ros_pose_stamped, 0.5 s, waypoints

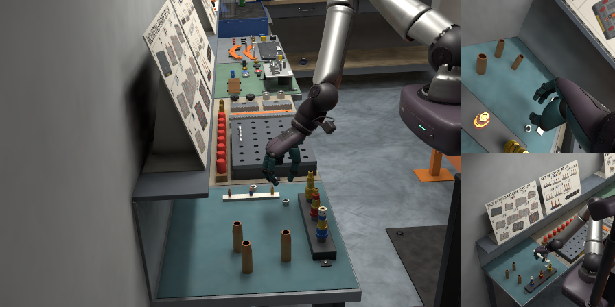R 463 -29 117, 1 0 -100, 99 17 1, 27, tips 15 26 124, 24 68 125, 6 68 125, -10 41 65, -21 40 59. Base. Camera 651 1075 753, -5 -89 -45, -100 8 -6
pose: {position: {x: 0.4626, y: -0.0288, z: 0.1166}, orientation: {x: 0.645, y: 0.764, z: 0.005, w: 0.002}}
gripper: {position: 0.0274}
thumb: {thumb_x: 0.0146, thumb_y: 0.0256, thumb_z: 0.1240}
index: {index_x: 0.0237, index_y: 0.0680, index_z: 0.1250}
middle: {middle_x: 0.0061, middle_y: 0.0679, middle_z: 0.1251}
ring: {ring_x: -0.0097, ring_y: 0.0405, ring_z: 0.0654}
little: {little_x: -0.0212, little_y: 0.0395, little_z: 0.0590}
base: {forward: 0.0000, left: 0.0000, turn_left: 0.000}

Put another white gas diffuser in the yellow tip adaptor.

pose: {position: {x: 0.5211, y: -0.1681, z: 0.0581}, orientation: {x: 0.732, y: 0.682, z: 0.003, w: -0.001}}
gripper: {position: 0.0278}
thumb: {thumb_x: 0.0148, thumb_y: 0.0257, thumb_z: 0.1240}
middle: {middle_x: 0.0061, middle_y: 0.0678, middle_z: 0.1251}
ring: {ring_x: -0.0098, ring_y: 0.0405, ring_z: 0.0658}
little: {little_x: -0.0209, little_y: 0.0396, little_z: 0.0593}
base: {forward: 0.0000, left: -0.0001, turn_left: 0.000}
